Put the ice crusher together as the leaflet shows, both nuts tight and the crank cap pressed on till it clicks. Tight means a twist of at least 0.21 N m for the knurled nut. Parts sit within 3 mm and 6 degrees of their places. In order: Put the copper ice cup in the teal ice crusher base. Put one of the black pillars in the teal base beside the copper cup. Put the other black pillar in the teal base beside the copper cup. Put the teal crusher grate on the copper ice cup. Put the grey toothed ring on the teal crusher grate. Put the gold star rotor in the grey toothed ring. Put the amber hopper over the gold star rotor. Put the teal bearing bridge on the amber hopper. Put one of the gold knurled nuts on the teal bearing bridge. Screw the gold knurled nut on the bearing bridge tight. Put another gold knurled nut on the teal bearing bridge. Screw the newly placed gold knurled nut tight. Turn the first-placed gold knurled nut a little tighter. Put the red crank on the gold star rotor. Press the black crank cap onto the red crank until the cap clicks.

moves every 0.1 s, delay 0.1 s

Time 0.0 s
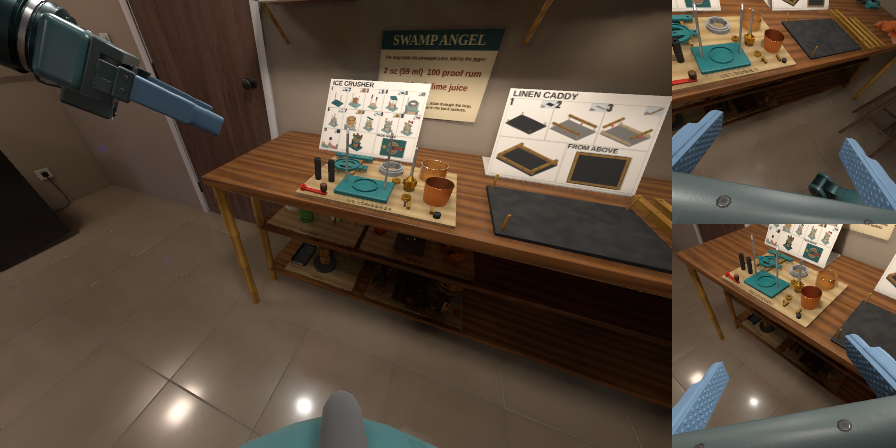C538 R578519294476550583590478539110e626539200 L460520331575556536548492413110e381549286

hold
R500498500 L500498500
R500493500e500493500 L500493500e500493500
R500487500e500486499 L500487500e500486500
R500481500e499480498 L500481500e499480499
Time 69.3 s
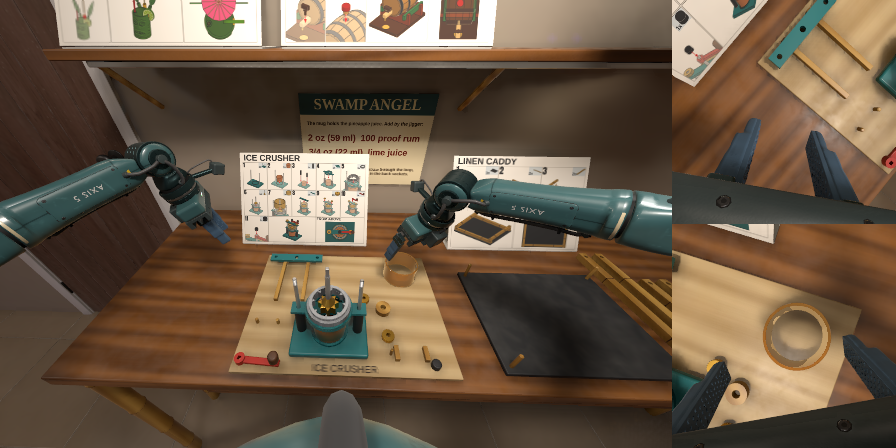C538 R543609363484594530588500548106e604542293 L430595365531594515543500410044e384552288

R502525502
R500513500
R500504500
hold
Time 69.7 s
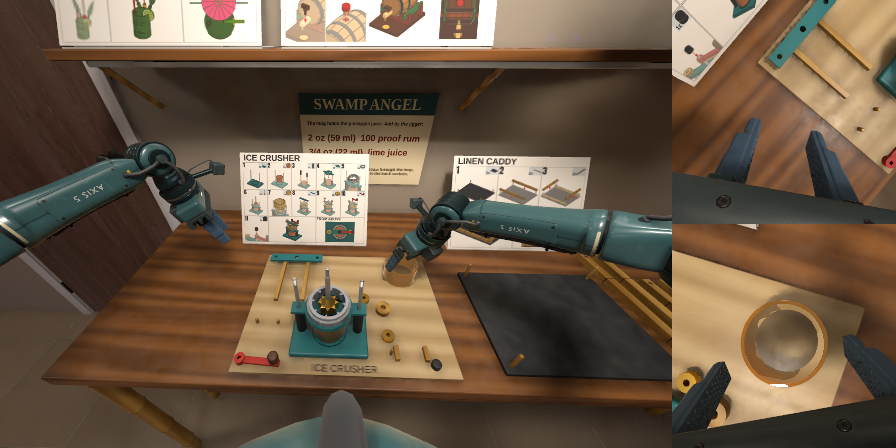C538 R544619364485594530588499547106e603547294 L430595365531594515543500410044e384552288

hold
R499507503
R498514505
R496517505
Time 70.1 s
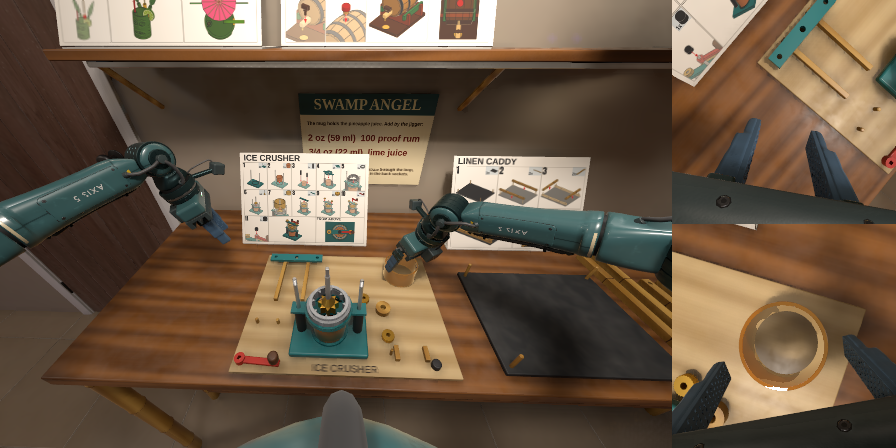C538 R544621365485594531588499547106e602548294 L430595365531594515543500410044e384552288

R497516505
R498515505
R498513504
R498507503
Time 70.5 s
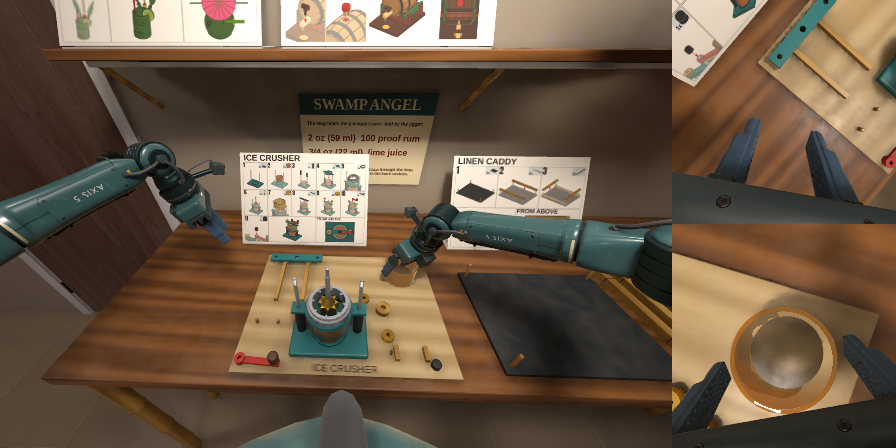C538 R543628367485594530588499547106e599551296 L430595365531594515543500410044e384552288

hold
hold
R501500500500500500460
R501500500500500500460
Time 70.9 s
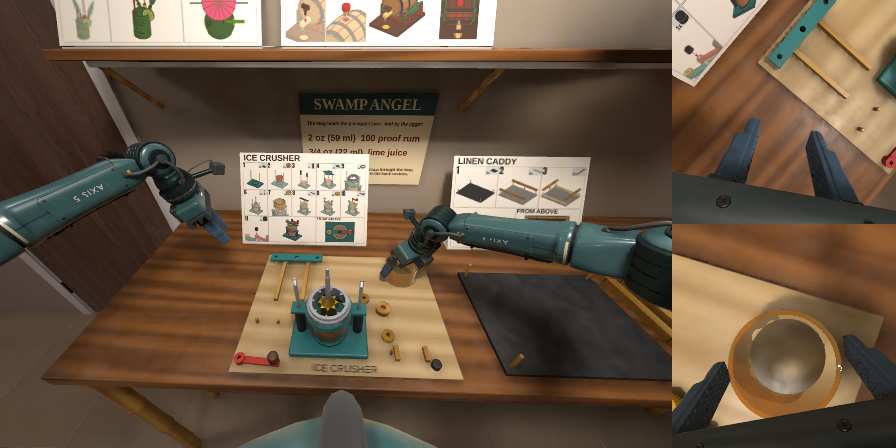C538 R542629367484594531588499547105e598552297 L430595365531594515543500410044e384552288

R500500500500500500460
R500500500500500500460
R500500500500500500490
R500500500500500500490
R500500500500500500490
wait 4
R500488500
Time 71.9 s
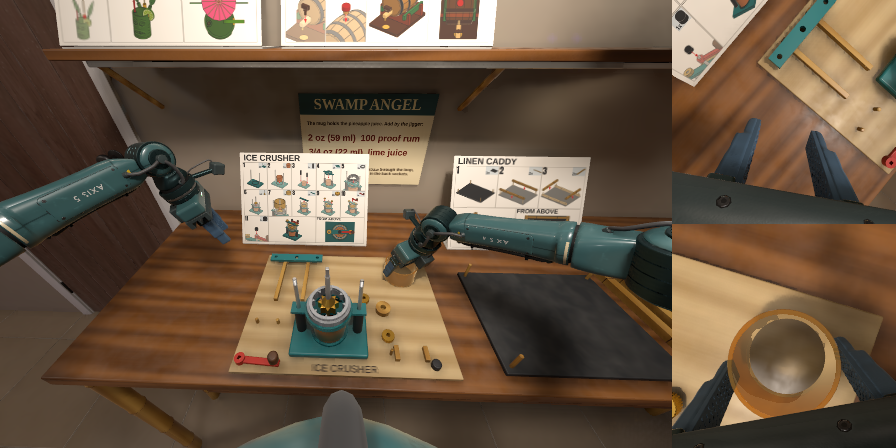C538 R543629367485594531588499547089e598552296 L430595365531594515543500410044e384552288

R499474500
R499459500e506478498
R499452498
R494449495500499500500
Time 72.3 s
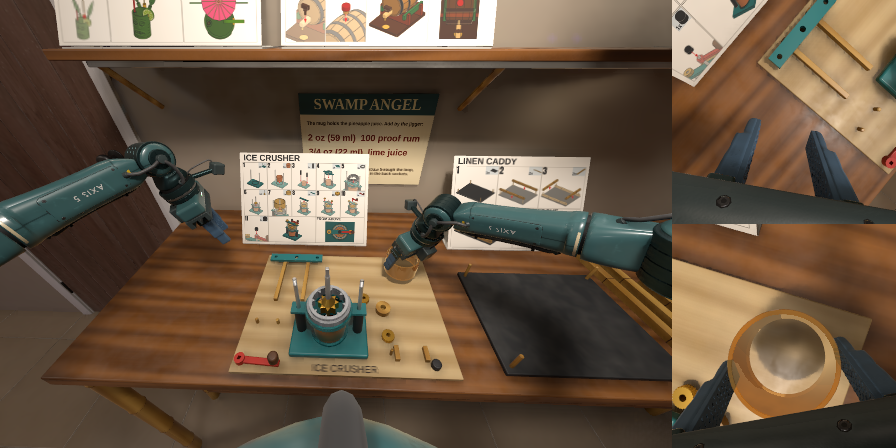C538 R542619367485594531588499547089e600547296 L430595365531594515543500410044e384552288

R487451489500497501500
R480456483499497500500
R474461478499496500500
R468466473500495500500
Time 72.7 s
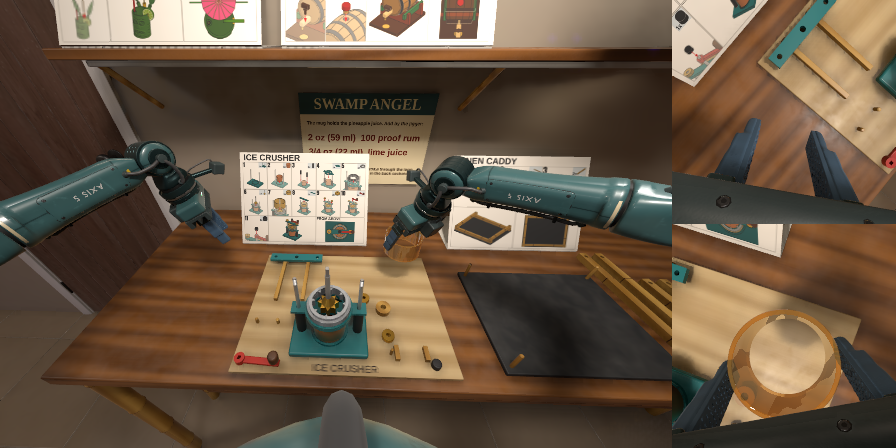C538 R538599363484594530587499549089e602538295 L430595365531594515543500410044e384552288

R467470471500495500500
R466472470500495500500e490482504
R465473470500494500500e487480505
R465473469500494500500
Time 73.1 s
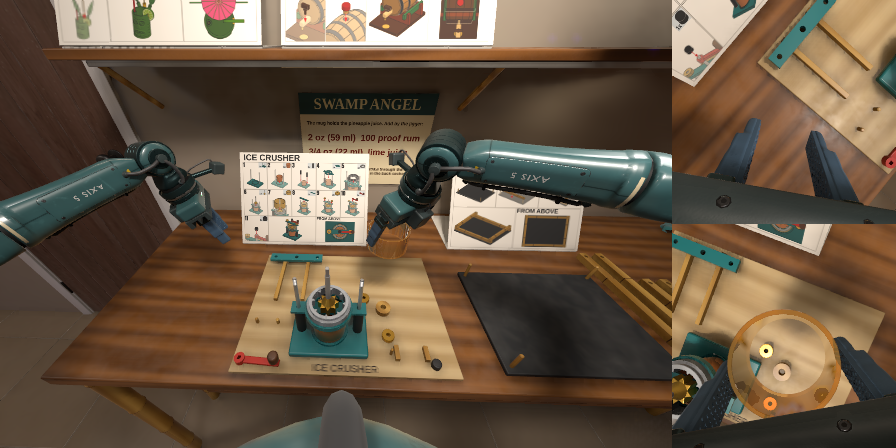C538 R524585352482594530583499555089e599531296 L430595365531594515543500410044e384552288

R465473469499495500500
R466473470499495500500
R465474470500495500500
R464478469500494500500
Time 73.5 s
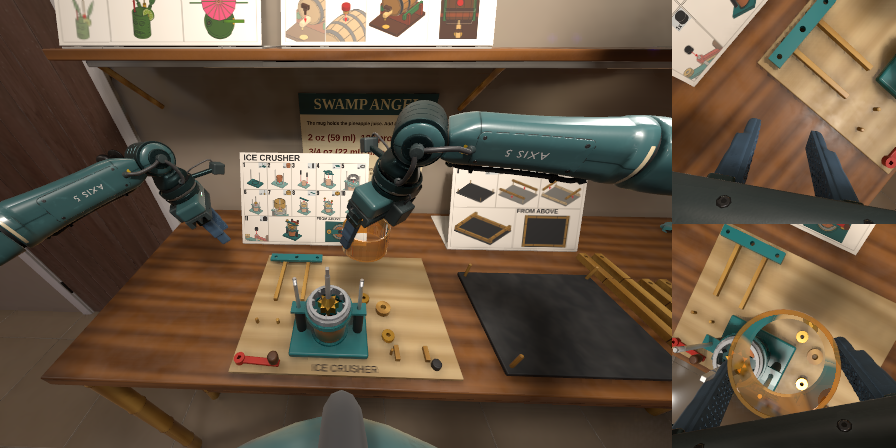C538 R510574339480594528579499562089e593523298 L430595365531594515543500410044e384552288

R465487470500494500500
R472509476500496500500
R482531484500498501500
R491546492
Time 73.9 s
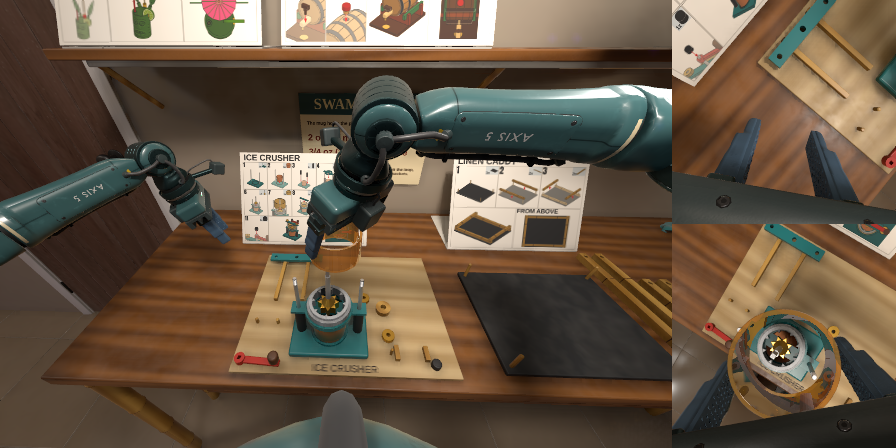C538 R496570327478594527574498567089e583519301 L430595365531594515543500410044e384552288

R497547498e497518506
R500538500e498514504
R501525500e499512503
R501513500
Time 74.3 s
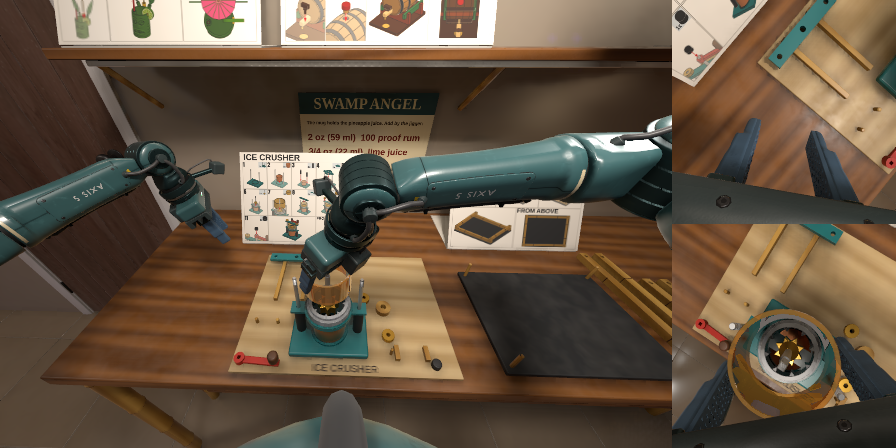C538 R493588324477594526573499568089e581526304 L430594365531594515543500410044e384552288

hold
R500500500
hold
hold
hold
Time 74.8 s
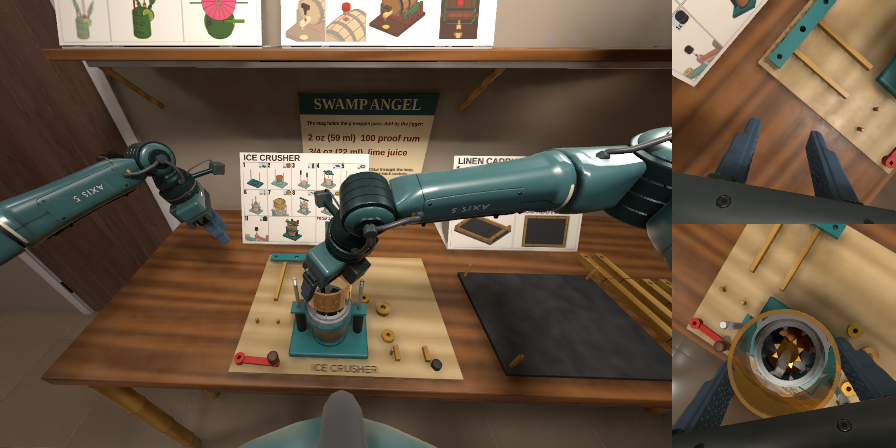C538 R493591324477594526573499568089e581528305 L430595365531594515543500410044e384552288

R500506499
R500512499
R500514499
R500513500
R500510500
